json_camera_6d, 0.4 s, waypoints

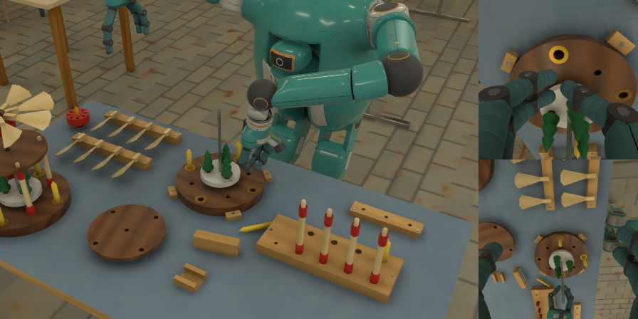R -287 -310 1385, 4 82 58, 49 -52 70, 115, tips 0 -67 146, 12 65 146, -12 65 147. L 33 15 1394, -9 69 72, -70 47 -53, 4, tips 0 11 145, 12 -9 146, -12 -10 147. Base. Camera 1709, 0 -81 -59
{"right": {"position": [-0.287, -0.310, 1.385], "rotation": [-0.869, -0.260, 0.420, 0.493, -0.518, 0.699], "gripper": 0.115, "thumb": [0.000, -0.067, 0.146], "index": [0.012, 0.065, 0.146], "middle": [-0.012, 0.065, 0.147]}, "left": {"position": [0.033, 0.015, 1.394], "rotation": [0.708, 0.551, -0.442, -0.701, 0.472, -0.534], "gripper": 0.004, "thumb": [0.000, 0.011, 0.145], "index": [0.012, -0.009, 0.146], "middle": [-0.012, -0.010, 0.147]}, "base": [0.000, 0.000, 0.000]}

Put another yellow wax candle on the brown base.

{"right": {"position": [-0.288, -0.310, 1.385], "rotation": [-0.869, -0.260, 0.420, 0.493, -0.518, 0.699], "gripper": 0.116, "thumb": [0.000, -0.068, 0.146], "index": [0.012, 0.065, 0.146], "middle": [-0.012, 0.065, 0.146]}, "left": {"position": [0.031, 0.029, 1.375], "rotation": [0.413, 0.653, -0.634, -0.911, 0.284, -0.300], "gripper": 0.031, "thumb": [0.000, 0.025, 0.146], "index": [0.012, -0.024, 0.146], "middle": [-0.012, -0.023, 0.147]}, "base": [0.000, 0.000, 0.000]}
